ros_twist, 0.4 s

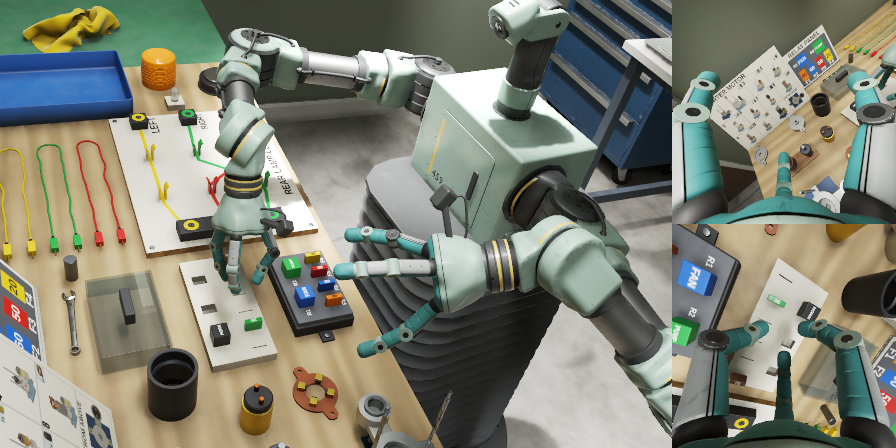R 529 35 103, 9 34 -94, 99 -9 6, 39, tips 0 -28 147, 23 13 147, -24 14 146. L 511 319 367, 84 -42 -35, -43 -90 6, 142, tips 0 82 147, 71 -41 147, -71 -41 147. Base. Camera 886 800 971, -43 -63 -65, -88 44 16

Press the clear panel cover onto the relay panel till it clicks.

right_twist: {linear: {x: 0.197, y: -0.047, z: -0.002}, angular: {x: 0.03, y: -0.16, z: -0.08}}
right_gripper: {position: 0.023}
right_thumb: {thumb_x: 0.000, thumb_y: 0.000, thumb_z: 0.000}
right_index: {index_x: -0.007, index_y: -0.003, index_z: -0.003}
right_middle: {middle_x: 0.007, middle_y: -0.006, middle_z: 0.000}
left_twist: {linear: {x: 0.000, y: 0.000, z: 0.000}, angular: {x: 0.00, y: 0.00, z: 0.00}}
left_gripper: {position: 0.142}
left_thumb: {thumb_x: 0.000, thumb_y: 0.000, thumb_z: 0.000}
left_index: {index_x: 0.000, index_y: 0.000, index_z: 0.000}
left_middle: {middle_x: 0.000, middle_y: 0.000, middle_z: 0.000}
cmd_vel: {linear: {x: 0.000, y: 0.000}, angular: {z: 0.000}}
